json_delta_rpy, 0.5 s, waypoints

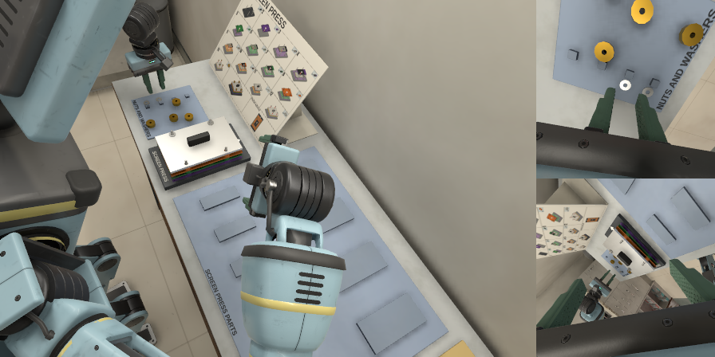R 458 -225 1101, 19 66 -73, -61 -51 -62, 110. L 462 290 900, 1 -1 -100, -100 2 -1, 28. Base. Camera 219 -501 1631, 39 39 -83, 81 -58 10

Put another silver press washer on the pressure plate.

{"right": {"position": {"x": -0.1, "y": -0.1, "z": 0.3}}, "left": {"position": {"x": 0.5, "y": 0.0, "z": -44.2}, "rotation": {"roll": 0.1, "pitch": 0.0, "yaw": 0.2}}, "base": {"forward": -0.2, "left": 0.1, "turn_left": 0.0}}
